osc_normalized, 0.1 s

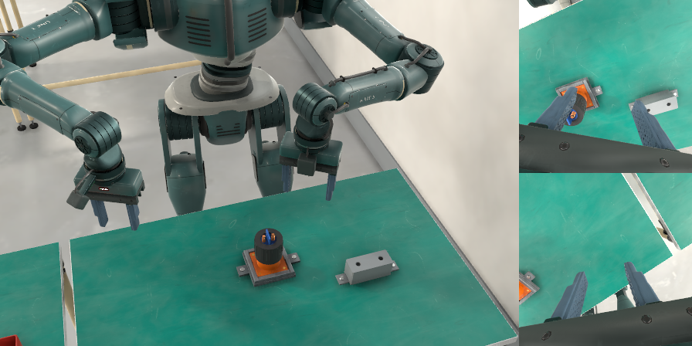R 470 -274 160, 1 0 -100, -35 -94 0, 52. L 462 99 161, -1 0 -100, 47 88 -1, 76. Base. Camera 1252 -157 958, -72 14 -67, 20 98 -1

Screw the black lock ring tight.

done
